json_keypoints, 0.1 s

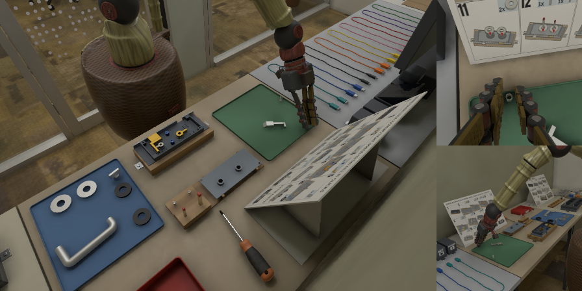R 693 142 858, 53 -19 -83, -33 -94 0, 17. Base. Camera 826 -517 1479, -39 50 -77, 80 60 -1
{"arm": {"points": [629.7, 164.6, 957.5, 699.2, 159.9, 858.1, 687.0, 124.8, 858.2]}, "base": [0.0, 0.0, 0.000]}

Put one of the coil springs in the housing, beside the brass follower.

{"arm": {"points": [629.2, 164.7, 957.5, 696.1, 152.1, 858.1, 689.4, 133.0, 858.1]}, "base": [-0.1, 0.0, 0.000]}
